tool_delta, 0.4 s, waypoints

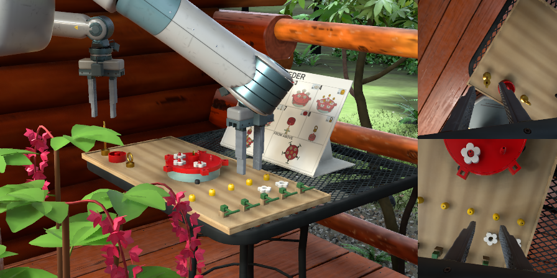R 108 491 1485, 0 100 0, 74 0 67, 50. L -322 416 1781, 0 100 0, 98 0 -20, 49. Camera 1292, 0 27 96, 100 0 0

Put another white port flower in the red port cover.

R456516517500500508500 L500500500
